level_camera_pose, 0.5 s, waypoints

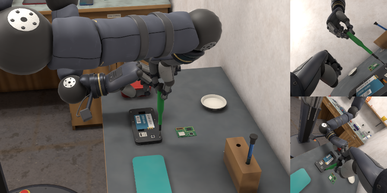R 35 467 720, 1 100 5, -49 -4 87, 2, tips 16 35 124, 17 59 125, 6 45 63, -10 43 56, -22 42 50. L 33 530 831, 85 49 19, -51 86 6, 0, tips 21 -44 80, 18 -48 125, 6 -43 74, -10 -40 67, -22 -39 60. Base. Camera 1489, 0 56 83, 100 1 0
R509617430501600505451496587002t500500500i500500500m500500500r500500500l500500500 L508633458585549519449586506000t500500500i500500500m500500500r500500500l500500500 B500500500

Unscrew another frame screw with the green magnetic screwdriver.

R509618429500600504435497576000t504526489i504474488r500499500 L508633458585550519448585506000t500500499i499499500 B501500500
